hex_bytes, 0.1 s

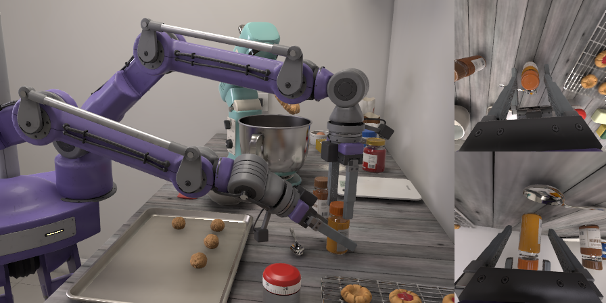R 228 384 785, 80 58 19, -23 0 97, 80. L 226 322 785, 0 100 0, 20 0 -98, 58. Camera 421, 0 26 97, 100 0 0

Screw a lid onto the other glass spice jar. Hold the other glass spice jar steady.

8017FF7F18008008000188028017F580080080045F
